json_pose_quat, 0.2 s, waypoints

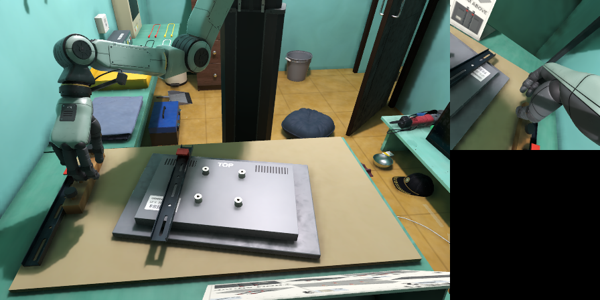R 684 -277 137, -3 1 -100, 99 15 -3, 36, tips 19 29 148, 31 84 150, 8 84 150, -13 49 80. Base. Camera 1128 142 595, -76 -16 -62, -20 98 -1
{"arm": {"position": [0.684, -0.277, 0.137], "rotation": [0.015, -0.653, -0.757, 0.005], "gripper": 0.036, "thumb": [0.019, 0.029, 0.148], "index": [0.031, 0.084, 0.150], "middle": [0.008, 0.084, 0.150], "ring": [-0.013, 0.049, 0.080]}, "base": [0.000, 0.000, 0.000]}

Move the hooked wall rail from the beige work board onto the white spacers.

{"arm": {"position": [0.698, -0.326, 0.137], "rotation": [0.007, -0.643, -0.765, 0.002], "thumb": [0.019, 0.028, 0.148], "index": [0.031, 0.084, 0.149], "middle": [0.009, 0.084, 0.150]}}
